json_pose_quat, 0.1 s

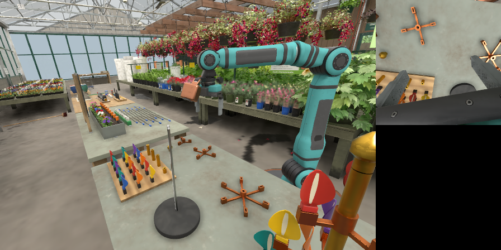R 394 -396 285, 0 0 -100, 0 100 0, 110. Base. Camera 1072 -11 509, -75 -56 -35, -58 81 -5
{"arm": {"position": [0.394, -0.396, 0.285], "rotation": [0.001, 0.000, -1.000, -0.001], "gripper": 0.110}, "base": [0.000, 0.000, 0.000]}

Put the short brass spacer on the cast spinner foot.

{"arm": {"position": [0.394, -0.395, 0.286]}, "base": [0.000, -0.028, 0.000]}
